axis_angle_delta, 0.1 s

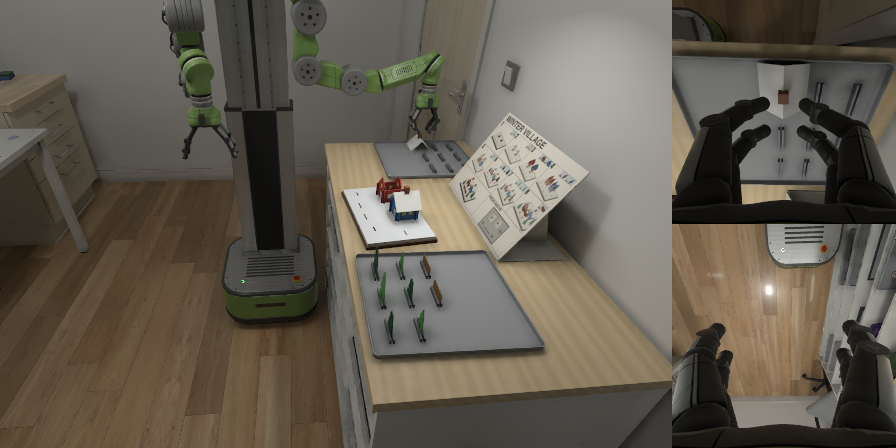R 366 -124 1006, 0 0 -100, 0 100 0, 126, tips 18 -74 147, 18 74 147, -18 74 147, -18 -74 147. L 56 660 951, 0 0 -100, 1 100 0, 32, tips 19 24 146, 18 -24 147, -18 -24 146, -18 24 146. Base. Camera 1531 128 1524, -82 10 -57, 11 99 3

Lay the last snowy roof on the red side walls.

right position: 0.0 0.0 0.0
left position: 0.0 0.0 -0.4; gripper: 3.1; thumb: 0.0 -0.2 0.0; index: 0.0 0.2 0.0; middle: 0.0 0.2 0.0; ring: 0.0 -0.2 0.0
base: 0.0 0.0 0.0
